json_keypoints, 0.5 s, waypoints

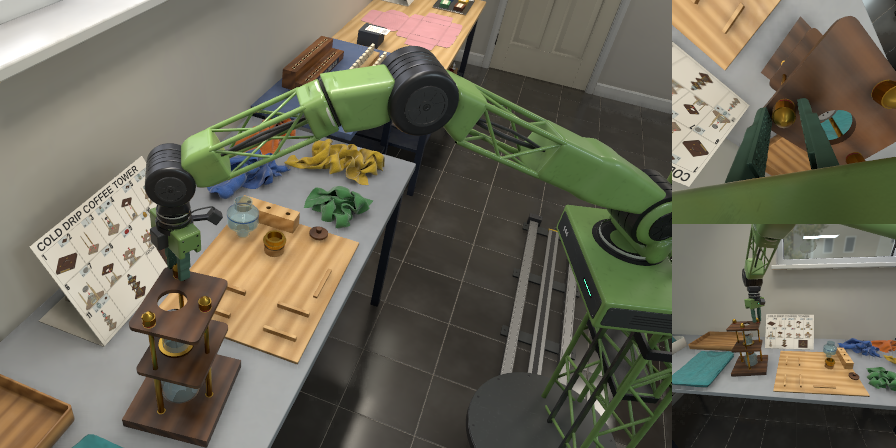R 1082 273 320, 0 0 -100, -71 70 0, 32. Base. Camera 799 1137 1189, -2 -78 -63, -99 -6 10
{"arm": {"points": [1081.8, 272.7, 440.1, 1100.6, 254.2, 320.2, 1063.3, 291.1, 320.1]}, "base": [0.0, 0.0, 0.000]}

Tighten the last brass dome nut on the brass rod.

{"arm": {"points": [1081.7, 272.6, 440.0, 1108.2, 273.2, 320.0, 1055.8, 271.9, 319.9]}}
